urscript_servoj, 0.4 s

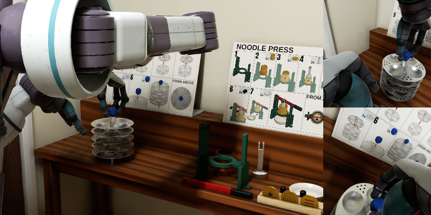R joints 98 19 -102 94 52 -88 107, 732 37 194, -1 0 -100, 89 -46 -1, 26, tips 21 34 153, 34 79 155, 8 81 154. L joints 19 25 -29 135 -1 -90 86, 554 79 170, 33 -46 -82, -81 -59 0, 18, tips 21 -31 153, 23 -85 155, 9 -54 92. Torso joints 557. Base. Camera -841 -627 625, 93 28 -24, 29 -96 1
servoj([1.7108, 0.3399, -1.7754, 1.6465, 0.9086, -1.5308, 1.8710]) # right
rq_move(198) # right
set_thumb([0.021, 0.034, 0.153]) # right
set_index([0.034, 0.079, 0.155]) # right
set_middle([0.008, 0.081, 0.154]) # right
servoj([0.3370, 0.4316, -0.5076, 2.3611, -0.0104, -1.5641, 1.4996]) # left
rq_move(216) # left
set_thumb([0.021, -0.031, 0.153]) # left
set_index([0.023, -0.085, 0.155]) # left
set_middle([0.009, -0.054, 0.092]) # left
set_torso([0.557])
set_base([0.000, 0.000, 0.0000])

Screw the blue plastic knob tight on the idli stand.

servoj([1.7409, 0.5032, -1.8110, 1.7298, 0.9335, -1.0036, 1.1842]) # right
rq_move(171) # right
set_thumb([0.021, 0.028, 0.153]) # right
set_index([0.034, 0.087, 0.155]) # right
set_middle([0.008, 0.089, 0.155]) # right
servoj([0.3353, 0.4327, -0.5064, 2.3601, -0.0089, -1.5629, 1.4998]) # left
rq_move(217) # left
set_index([0.023, -0.086, 0.154]) # left
set_middle([0.009, -0.054, 0.093]) # left
set_base([0.000, 0.000, 0.0001])
